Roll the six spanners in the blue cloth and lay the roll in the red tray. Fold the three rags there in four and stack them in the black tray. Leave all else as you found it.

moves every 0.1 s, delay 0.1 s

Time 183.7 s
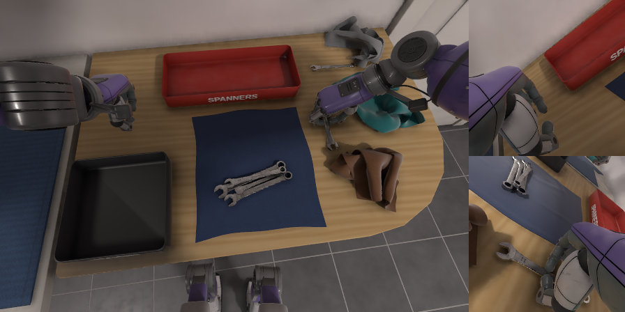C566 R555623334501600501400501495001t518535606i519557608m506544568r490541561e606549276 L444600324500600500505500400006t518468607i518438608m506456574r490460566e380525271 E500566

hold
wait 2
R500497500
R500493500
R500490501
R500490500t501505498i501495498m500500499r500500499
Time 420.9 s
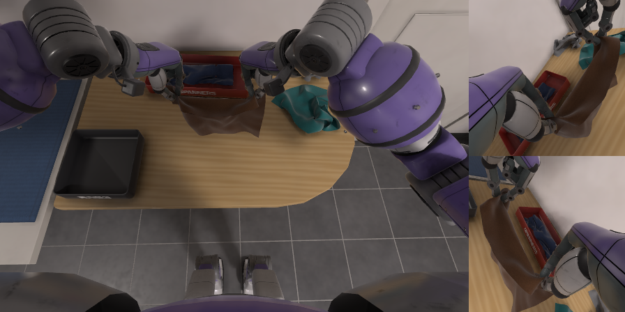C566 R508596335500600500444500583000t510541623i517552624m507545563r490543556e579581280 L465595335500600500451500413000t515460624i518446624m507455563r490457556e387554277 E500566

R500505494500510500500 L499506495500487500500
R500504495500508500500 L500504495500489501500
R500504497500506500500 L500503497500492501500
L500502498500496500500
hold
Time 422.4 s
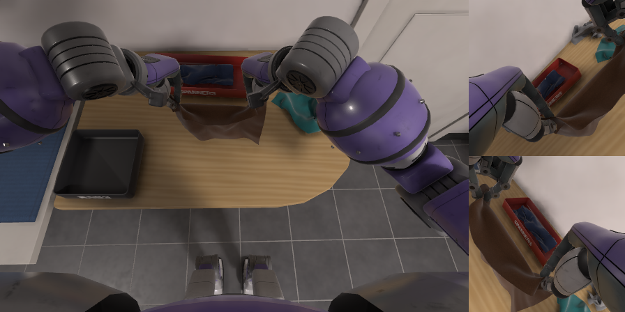C566 R508598332500600500458500591000t510541623i517552624m507545563r490543556e577584277 L465598332500600500469500405000t515460624i518446624m507455563r490457556e389557277 E500566

hold
hold
hold
hold
hold
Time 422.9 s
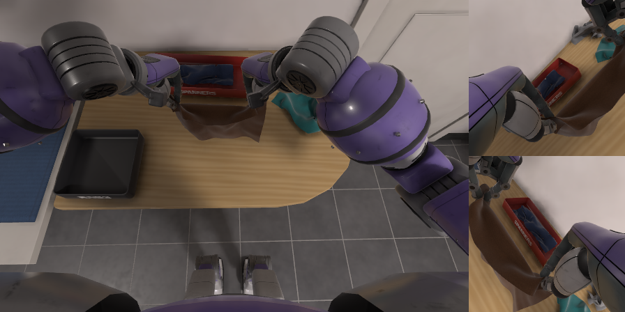C566 R508598332500600500458500591000t510541623i517552624m507545563r490543556e577584277 L465598332500600500469500405000t515460624i518446624m507455563r490457556e389557277 E500566

hold
L500500501
R501503503 L500503504
R502507507 L501507508
R503512512 L503512512
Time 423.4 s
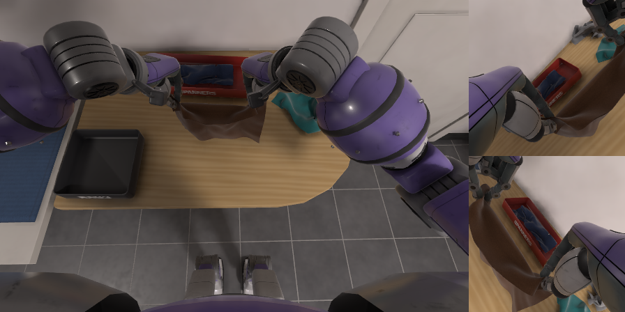C566 R508600334500600500458500591000t510541623i517552624m507545563r490543556e577584277 L465600335500600500469500405000t515460624i518446624m507455563r490457556e390558277 E500566

R504514516 L504514516e507505507
R505514518500501500500 L504515518e508505508
R505514519 L505514519e510506509
R506514518500500500500 L506514518
R506514518 L506513518
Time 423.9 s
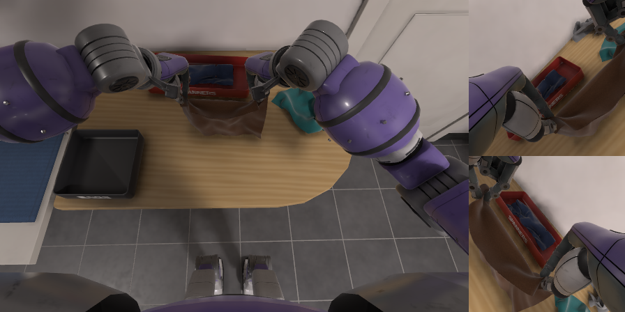C566 R511607343500600500458500591000t510541623i517552624m507545563r490543556e577583277 L468607343500600500469500405000t515460624i518446624m507455563r490457556e395561281 E500566

R506514519 L505514518
R505514519 L504514519
R504515519 L505515519501501500500
R504515518 L505515518
R504515517500499500500 L504516518500501500500
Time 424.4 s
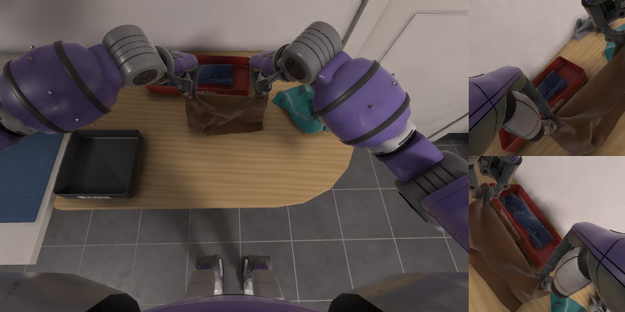C566 R514615353500600499458500591000t510541623i517552624m507545563r490543556e576583279 L471615354500600500468500405000t515460624i518446624m507455563r490457556e401565285 E500566

R504515518 L503515518500501500500
R503516518 L503515518
R503516518501499500500 L503516518501502500500
R503515518 L503516518
R503515519 L502515519500502500500
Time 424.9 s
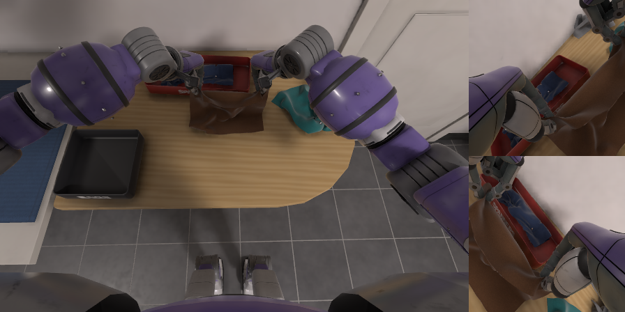C566 R515623363500600500457500590000t510541623i517552624m507545563r490543556e573582283 L472623363500600500465500406000t515460624i518446624m507455563r490457556e408567289 E500566

R502515519500499500500 L502515519500503500500
R502515518 L502514518501503500500
R502514518501499500500 L502514518501503500500
R502514518501498500500 L502514518500503500500
R502511515 L501512515
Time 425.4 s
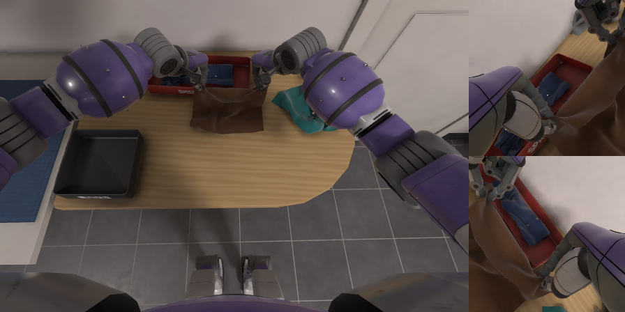C566 R516631373500600500454500589000t510541623i517552624m507545563r490543556e567580288 L473631373500600500460500408000t515460624i518446624m507455563r490457556e415568294 E500566

R501508511 L501508511501501500500
R500505505 L500504505501501500500
hold
R500500500
hold
hold
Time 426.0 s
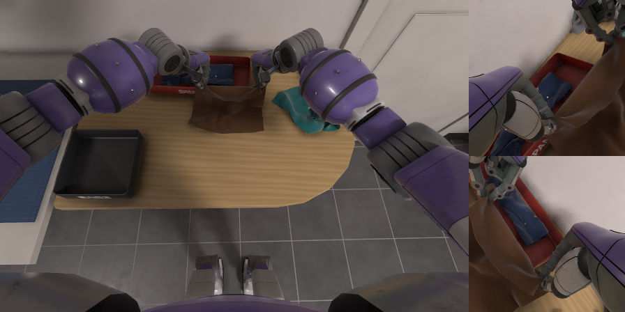C566 R516633375500600500454500589000t510541623i517552624m507545563r490543556e565580289 L473633375500600500459500409000t515460624i518446624m507455563r490457556e418568296 E500566

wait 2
R500503500500498500500 L499504501500502500500
R499506500500497500500 L498507503500505500500
R497508499500496500500 L497509503499508500500
R496509498500495500500 L497509500500509500500e499495504
R496508493500495500500 L497508494500510500500e495496500
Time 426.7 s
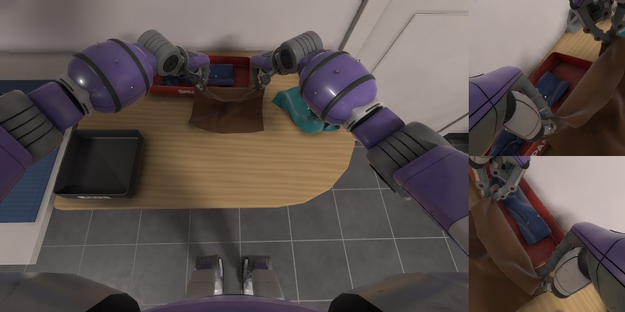C566 R515636374500600500449500586000t510541623i517552624m507545563r490543556e565580290 L473636376500600500450500413000t515460624i518446624m507455563r490457556e419567297 E500566

R497507488500494500500 L496507490500510500500
R497506484500494500500 L497506486500510499500
R498507484500495500500 L498507485500510500500
R498507485500495500500 L498507486500509500500
R497507485500494500500 L498507487499509500500
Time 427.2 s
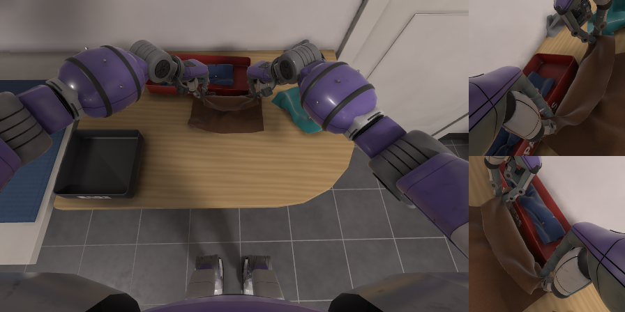C566 R514639368500600500442500581000t510541623i517552624m507545563r490543556e567582286 L471639370500600500436500423000t515460624i518446624m507455563r490457556e414567294 E500566

R498508485499494500500 L497508487499509500500
R498508486499495500500 L498508488500509500500
R498509489500495500500 L499509489500508500500
R498511490500495500500 L499510491500507500500
R499512492500495500500 L498512492500506500500
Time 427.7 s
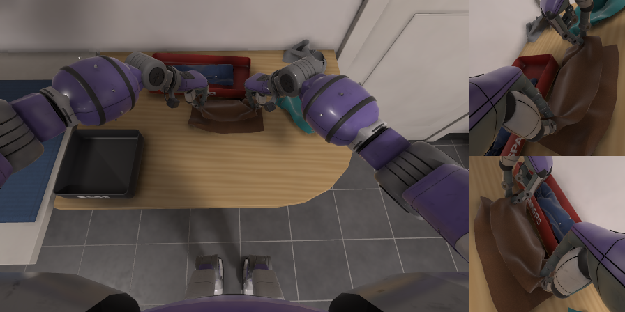C566 R513643361500600500434500575000t510541623i517552624m507545563r490543556e569584282 L470644364500600500425500433000t515460624i518446624m507455563r490457556e413568292 E500566

R499514494500496500500 L499515494500505500500
R499516498 L500516497
R499515501500499501500 L501514501
R499512502 L500511503
R500508503500500500500 L500508503
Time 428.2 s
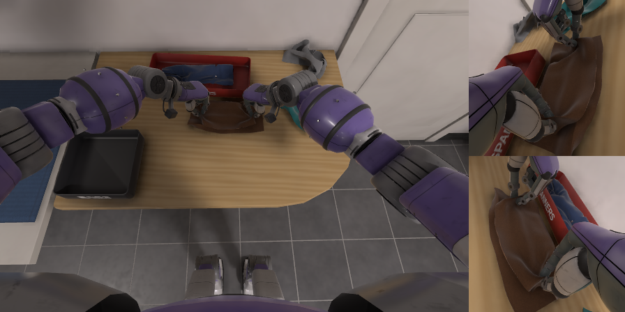C566 R512651359500600500430500571000t510541623i517552624m507545563r490543556e567585282 L470651362500600500422500438000t515460624i518446624m507455563r490457556e416571292 E500566

R500504502 L500505502
R500501501
hold
hold
R501500500t507510496i502492496m500500501 L499499499t501488496i500511496m500501501r500500501
R502499499t506498500i500504500m500499505r500499504 L498499499t500501499i498499499m499501505r500501504
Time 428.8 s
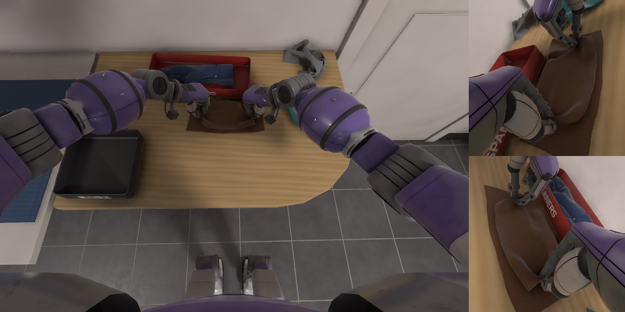C566 R512652360500600500430500572000t510541623i517552624m507545563r490543556e566584283 L470653363500600500422500438000t515460624i518446624m507455563r490457556e417572292 E500566

R502499498t505483502i498517502m500499510r500497507 L498499498t500515501i498485501m499501506r500503507
R502499497t504479502i497521502m500500506r500498507 L498499498t500520501i498481501m500501506r500501506
R502499498t501482501i498517501m500500502r500499506 L498499498t500518501i499483501m500500503r500501506
R502500498i499507500m500500502 L498500498t500509500i499493500m500500502
R502500498t500497500i500502500m500500504 L498500498t500503500i500498500m500500504
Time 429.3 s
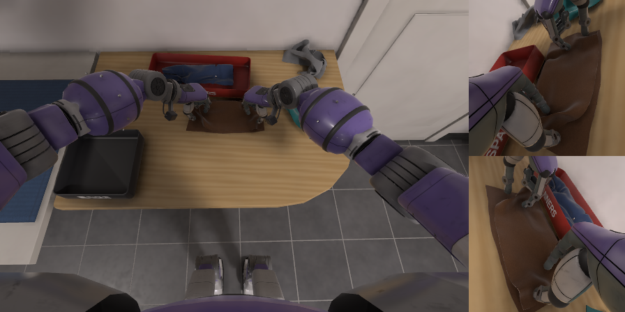C566 R513652359500600500430500571023t515520624i515574625m507544571r490540565e568585282 L469652362500600500422500438023t515479625i515426625m506456570r490460565e415571291 E500566

R502499498 L498499499r500500501
R502499498 L498498499
R502499498 L498499498
R502499498 L497499498
R501499498
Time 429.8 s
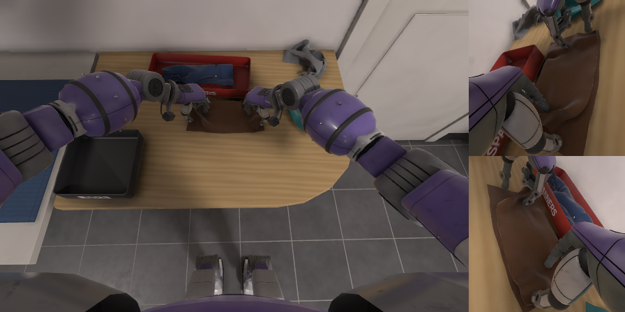C566 R514652358500600500430500572025t515519625i515574625m507544575r490540566e569585281 L468652361500600500422500438025t515481625i515426625m506456574r490460566e414571290 E500566

L499499499
hold
R501500500
hold
hold
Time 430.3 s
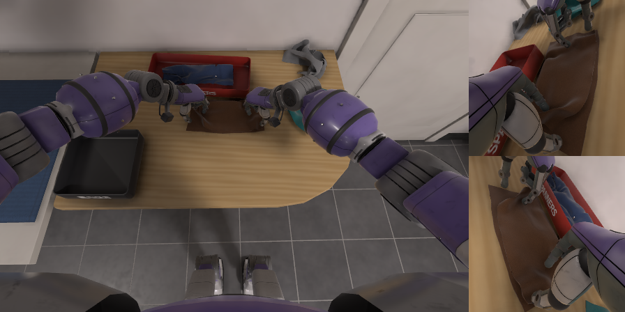C566 R515652357500600500430500572025t515519625i515574625m507544575r490540566e570585280 L467652360500600500422500438025t515481625i515426625m506456574r490460566e413571290 E500566

hold
R500493500 L499494500
R501485499 L499486500499501499500
R502477498500498500500 L497477499499502499500
R504473496500494500500 L495472496500503500500e482484500
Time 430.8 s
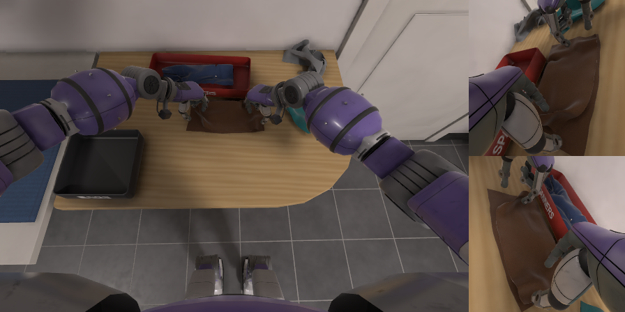C566 R515644357500600500429500570025t515519625i515574625m507544575r490540566e573584280 L467645360500600500421500439025t515481625i515426625m506456574r490460566e410569290 E500566

R507470494500489500500 L492470494500506500500
R509471491500485500500 L490470493500508500500
R509477491499486500500 L491477492499507500500
R507484493499489500500 L493485493499505500500
R504491496 L495492496
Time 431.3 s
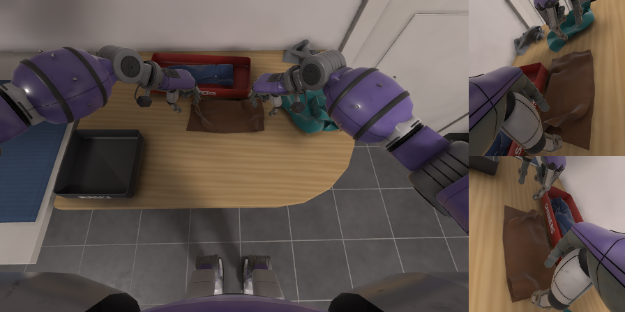C566 R519632353500600500415500553025t515519625i515574625m507544575r490540566e581578281 L462633357500600500415500448025t515481625i515426625m506456574r490460566e402562288 E500566

R502498498500498500500 L498497499
hold
R500500500
L501500501t500496500i500502500
L504502504500499500500t500494500i500505500
L508505508500498500500
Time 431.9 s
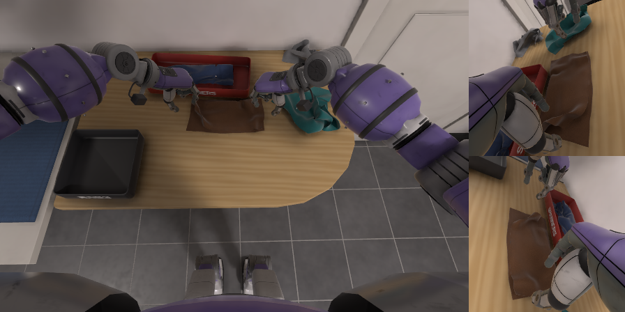C566 R519632353500600500415500553025t515519625i515574625m507544575r490540566e582578281 L462633357500600499415500448023t515479625i515427625m506456574r490460566e402562289 E500566

L513510512500497500500t500499500i500502500
L516513515500496500500t500495499i500505499r500500499
L515515514500495501500t500499500i500502500r500500501
L512516511500495501500t500496499i500504499r500500499
L509518507500496501500t501490498i501509498m500500497r500500497
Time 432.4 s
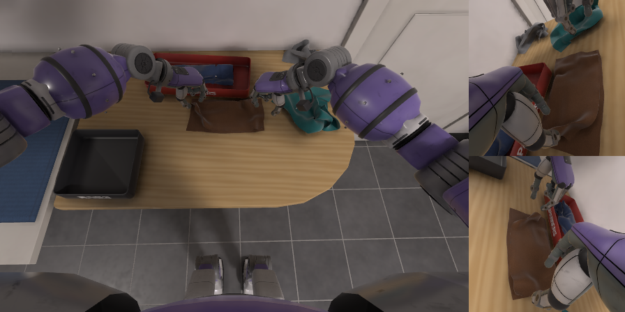C566 R519632353500600500415500553025t515519625i515574625m507544575r490540566e582578281 L470639364499600499419499442014t515473624i515433625m506456574r490460566e412566294 E500566

L506520505500497501500t500501500i500499500m500500501r501500500
L503522503m500500501r500500501
L502523502r500500502
L501521501501500500500
L501516501
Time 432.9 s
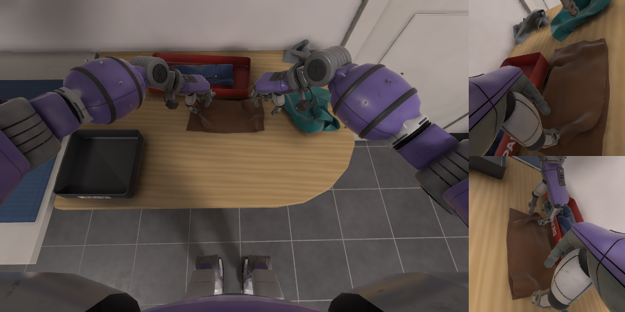C566 R519632353500600500415500553025t515519625i515574625m507544575r490540566e582578281 L472651365499600499420498440015t515474624i515432625m507456574r490460566e420571294 E500566

L500509500
hold
hold
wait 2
L500501500
hold
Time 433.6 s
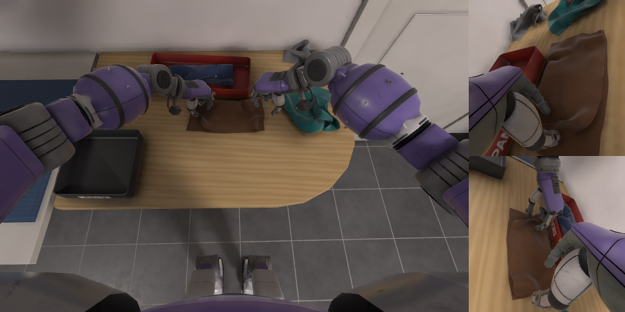C566 R519632353500600500415500553025t515519625i515574625m507544575r490540566e582578281 L472653365499600499420499440015t515474624i515432625m507456574r490460566e421572294 E500566

L500502500
L500502500
hold
Lt500499500
Lt501492499i501506499m500500499r500500499
Lt501486497i501512497m500500497r500500497
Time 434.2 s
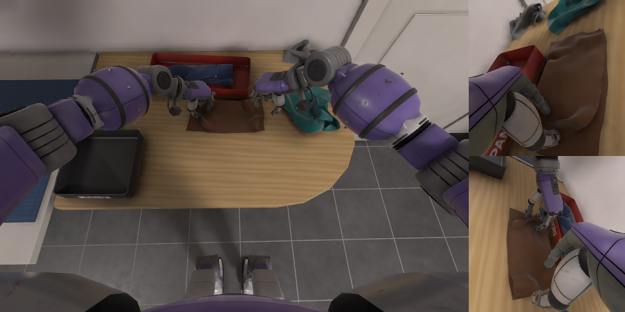C566 R519632353500600500415500553025t515519625i515574625m507544575r490540566e582578281 L472654365499600499420499440015t515474624i516432625m507456574r490460566e422572294 E500566

Lt501485496i501513496
Lt501492498i501507499m500500498r500500498
L500500499500498500500t500507501i500493502r499500500
L499500498500497500500t499525504i498476504m500500502r500500502
L498500497500496500500t499534503i498469503r500500503
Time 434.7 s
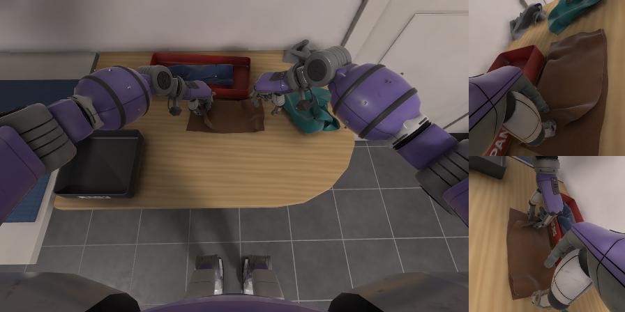C566 R519632353500600500415500553025t515519625i515574625m507544575r490540566e582578281 L471654365499600499422499438010t516470623i516434625m507456571r490460564e421572294 E500566

L498500496500496500500t499527501i499476500
L498501496500496500500m500500502
L499500497500497500500
L498500497500496500500i500499500
L498500497500496500500
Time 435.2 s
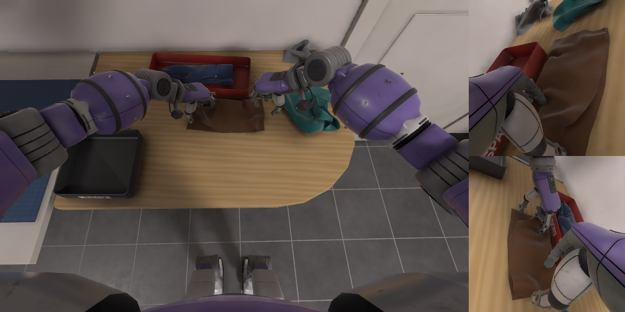C566 R519632353500600500415500553025t515519625i515574625m507544575r490540566e582578281 L471654363499600499426499433049t515497624i515410625m507456574r490460566e418572292 E500566

L498501497500496500500
L499500497500497500500
L499501497500497500500
L498501497500496500500
L498502497500496500500
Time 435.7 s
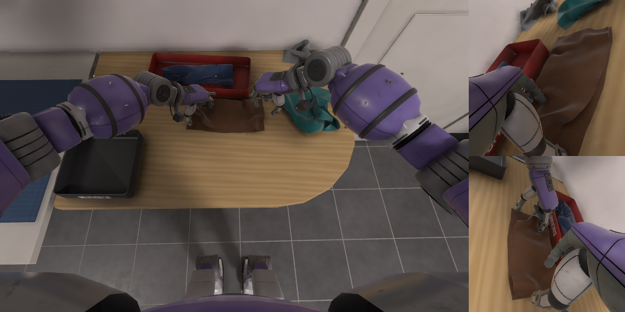C566 R519632353500600500415500553025t515519625i515574625m507544575r490540566e582578281 L470654362499600499431499428049t515497624i515410625m507456574r490460566e416573290 E500566

L498502497500496500500
L498503497500496500500
L498503497499497500500
L498502498499498500500i500503501
hold
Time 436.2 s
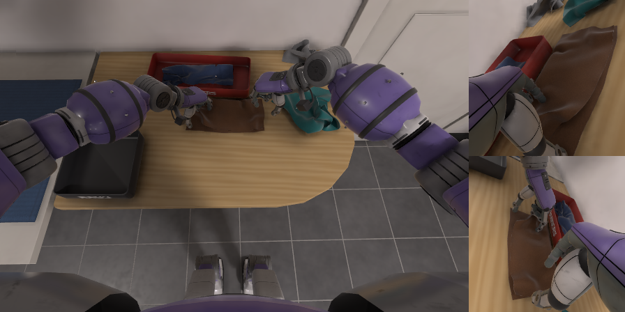C566 R519632353500600500415500553025t515519625i515574625m507544575r490540566e582578281 L469654361500600499436499423050t515497624i515407625m507456574r490460566e415574289 E500566

Li500504501
Lt500498500
L499503499t500491500i500509500m500500498r500500499
L500499500t501485500i501515500m500500497r500500497
L500494499t501482499i501519499m500500497
L499489499499501502500t501483498i501518498m500500497r500500497
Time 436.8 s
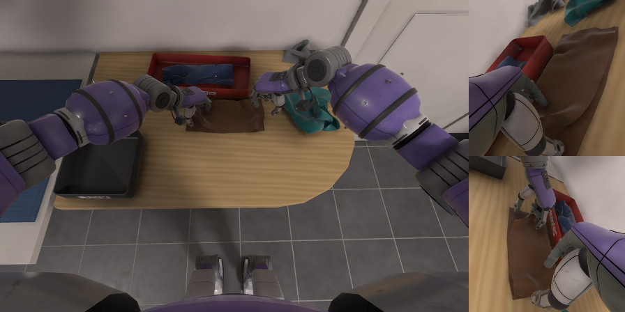C566 R519632353500600500415500553025t515519625i515574625m507544575r490540566e582578281 L469653360500600499436499423028t515483624i516422625m507456572r490460564e414573288 E500566

L500485500499506502500t501484497i501516497m500500497r500500497
L500486501500509501500t499505501i499497501m500500504r500500503
L500492500500507500500
Lm500500503
Li500497500m500500501
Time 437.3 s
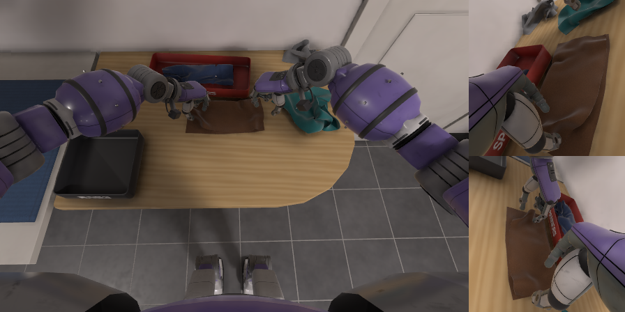C566 R519632353500600500415500553025t515519625i515574625m507544575r490540566e582578281 L469648360498600499429498430025t515481624i515426625m507457574r490460566e412570290 E500566

hold
L502501505501499499500t500503500i500496500
L504503510501498498500i500497500
L504505510501497498500
L502507506501497499500
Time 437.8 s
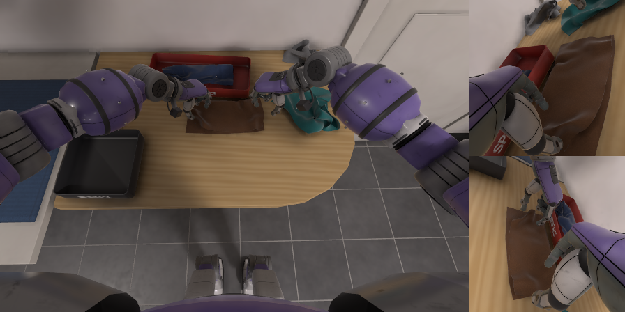C566 R519632353500600500415500553025t515519625i515574625m507544575r490540566e582578281 L470649363500600500431500428030t515484624i515422625m507457574r490460566e415571291 E500566

L501510502
L501511501
L500508500
hold
hold
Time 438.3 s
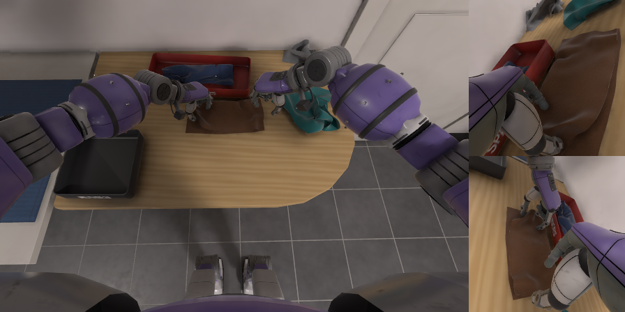C566 R519632353500600500415500553025t515519625i515574625m507544575r490540566e582578281 L470653364500600500432500427030t515484624i515422625m507457574r490460566e417573291 E500566

hold
L500501500
L500502500
L500503500
L500504500
L500504500
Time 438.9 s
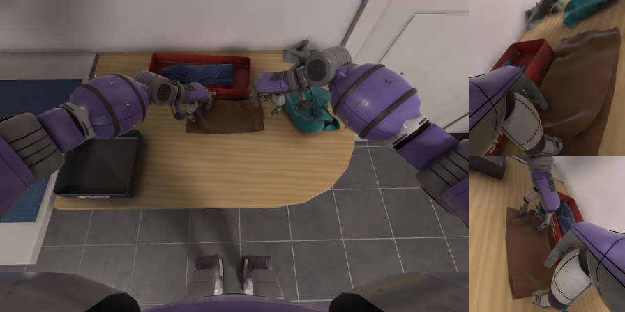C566 R519632353500600500415500553025t515519625i515574625m507544575r490540566e582578281 L470654364500600500432501427031t515485624i515422625m507457574r490460566e418573291 E500566

hold
L499504499
Lt501499500
Li500499500
hold
Lt501501500i500497500
L499503498500499500500t501508500i499490500
L499503497500498500500t501516500i499482500
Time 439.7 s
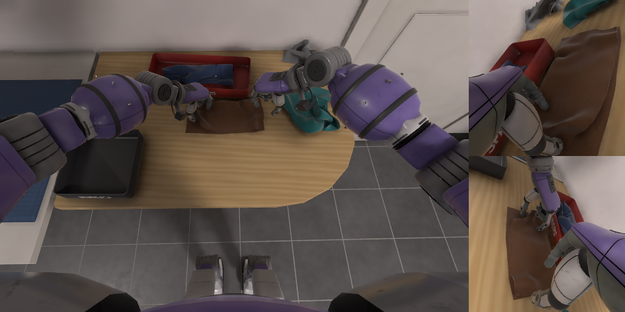C566 R519632353500600500415500553025t515519625i515574625m507544575r490540566e582578281 L470654364500600500432500427034t515486624i515419625m507457574r490460566e418573291 E500566

L498503496500498500500t501522499i500478499
L497503496500498500500t502521498i501482498
L497502496500498499500t502515498i501493499
L498502496500497499500i501500500
L498502496500497500500t500493502i500507502
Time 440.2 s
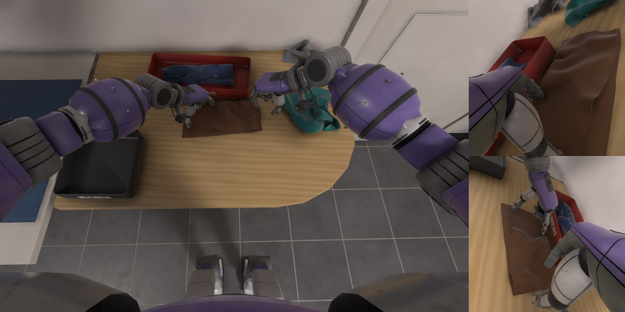C566 R519632353500600500415500553025t515519625i515574625m507544575r490540566e582578281 L470654363501600500435501424069t516511623i515397624m507457574r490460566e416574289 E500566

L498502497500498500500t499481503i500514503m500500497r500500498
L498503496500498500500t500475502i500520503r500500497
L498504496500497500500t500478501i500518502m500500497r500500497
L498504496m500500497r500500497
L498504496500498500500i500506499m500500497r500500497
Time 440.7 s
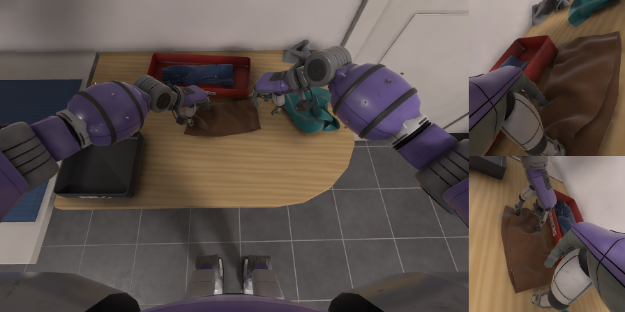C566 R519632353500600500415500553025t515519625i515574625m507544575r490540566e582578281 L469654362501600501438501421036t514488625i515417628m507457570r490460562e415575288 E500566

L497504496500498500500t501497500i500502499m500500497r500500497
L498504496500497500500t501500499i500499498m500500497r500499497
L498504497t502500499i501499499m500500497
Lt502499499i500501499m500499498r500499499
L499503498t502498500i500503500m500499500r500499501
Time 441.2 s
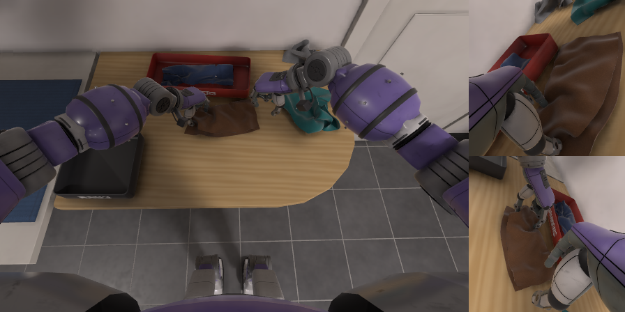C566 R519632353500600500415500553025t515519625i515574625m507544575r490540566e582578281 L469654360501600501441501419033t513484624i515418626m507456566r490458558e414575286 E500566

Lm500500502r500500502
Li500502500m500501503r500501503
L500500500m500501503r500501503
L500496500m500500503
L499492499500500500500m500500503r500500502
L499488499i500501500r500500502
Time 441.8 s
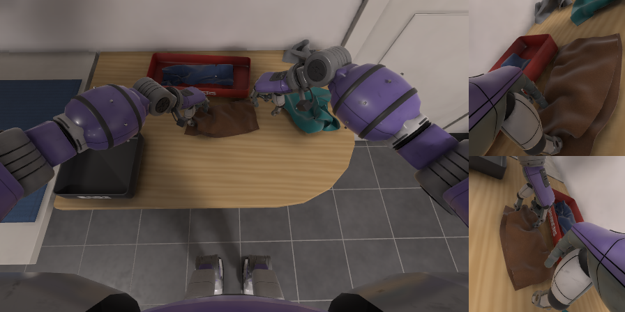C566 R519632353500600500415500553025t515519625i515574625m507544575r490540566e582578281 L468652360500600501441501419030t515483624i515420626m507457571r490459562e413575286 E500566

L500487500t500504500i500499500m500500504r500501504
L500491500t500510500i500494500
Lt500515500i500488500r500500502
Lt500515500i500486500
hold
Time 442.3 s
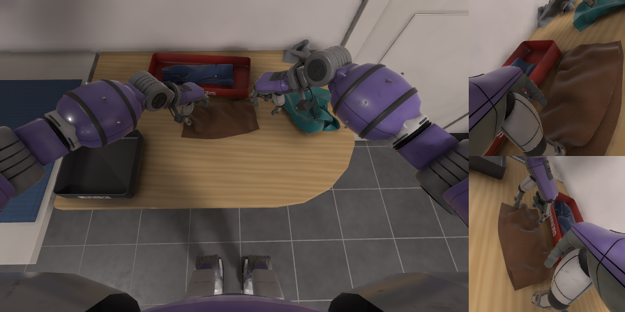C566 R519632353500600500415500553025t515519625i515574625m507544575r490540566e582578281 L468649360500600501441501419051t515498625i515408626m507457574r490460566e411574285 E500566

hold
L501499501500504500500t500496500i500502500
L501498501500508500500t500490500i500508500
L500497502499513500500t500488500i500510500
L499497502499516500500t500489500i500510500
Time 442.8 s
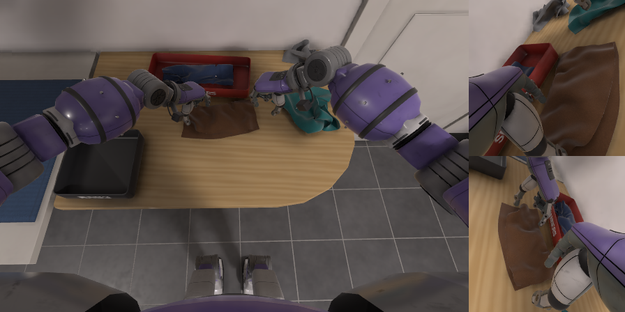C566 R519632353500600500415500553025t515519625i515574625m507544575r490540566e582578281 L468648360500600500432500426044t515493624i515412626m507457574r490460566e411572288 E500566

L500495502500518500500t500489500i500510500
L500496501500518500500t500497500i500510500
L500495502500518501500t500498500i500504500
L500496502500518501500t500498500i500503500
L501495502500518500500
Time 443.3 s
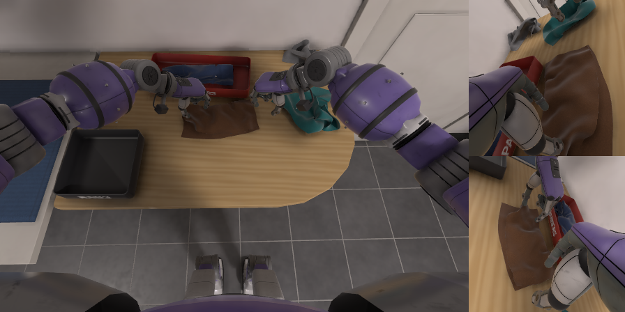C566 R519632353500600500415500553025t515519625i515574625m507544575r490540566e582578281 L468646361500600500412500452030t515485625i515423626m507457574r490460566e414569292 E500566

L501495502499519500500t501500500i500504500
L500496502499519500500t501494499i501508498m500500499r500500498
L500496503500518500500t500498500i500500499m499500500r500500499
L500496502500518500500
L500495502500517500500r500500501
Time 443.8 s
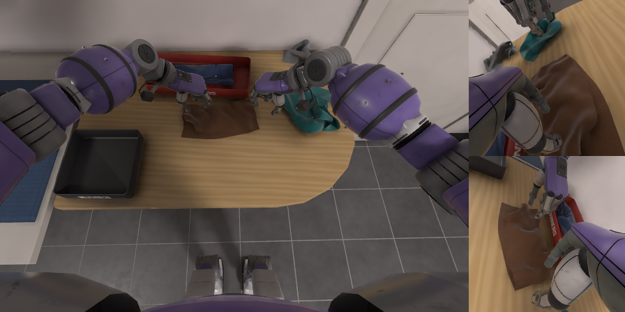C566 R519632353500600500415500553025t515519625i515574625m507544575r490540566e582578281 L469643362500600500401500487025t515481624i515426625m506457574r490460565e422568298 E500566

L500496502500514501500
L500498501500510501500
L501499500500506500500
hold
L500500500
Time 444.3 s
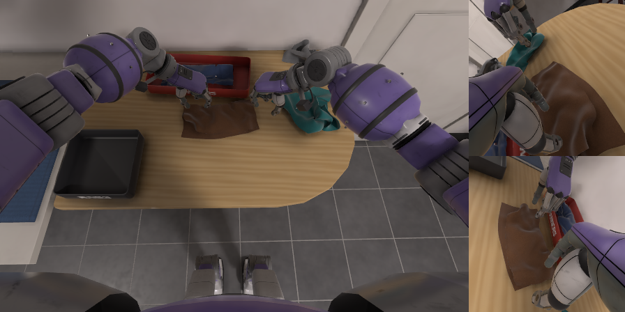C566 R519632353500600500415500553025t515519625i515574625m507544575r490540566e582578281 L469642363500600500400500500026t515482625i515425625m506457574r490460566e427566301 E500566

hold
Rt500499500i500501500
R497501502501497500500 L497498500
R493503505503493499500 L493496500
R488505508504488499500 L489494500
R485507509505485499500 L487492498
R485509509506484499500 L485491497
